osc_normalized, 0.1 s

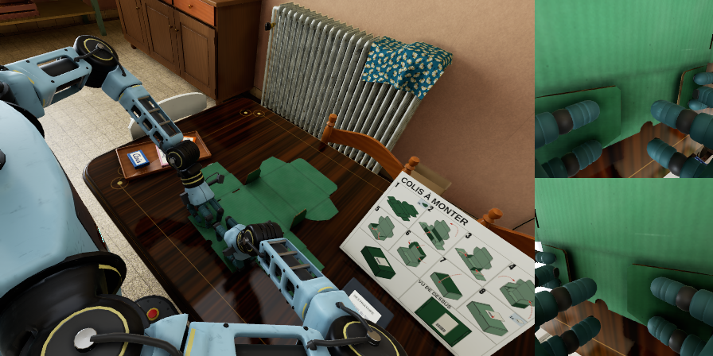R 374 -46 20, 1 53 -85, 0 -85 -53, 40, tips 19 -28 112, 19 28 112, -19 28 112, -19 -28 112. L 374 41 18, 0 -54 -84, -1 -84 54, 37, tips 19 28 112, 19 -26 110, -19 -26 110, -19 27 112. Base. Camera 125 -350 715, 53 44 -72, 73 -67 13

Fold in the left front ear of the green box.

[0.000, 0.000, 0.000, 0.000, 0.000, 0.000, 0.19, 0.000, 0.000, 0.000, 0.000, 0.000, 0.000, 0.000, 0.000, 0.000, 0.000, 0.000, 0.000, 0.000, 0.000, 0.000, 0.000, 0.000, 0.000, 0.27, 0.000, 0.000, 0.000, 0.000, -0.007, 0.003, 0.000, 0.000, 0.000, 0.000, 0.000, 0.000, 0.000, 0.000, 0.000]
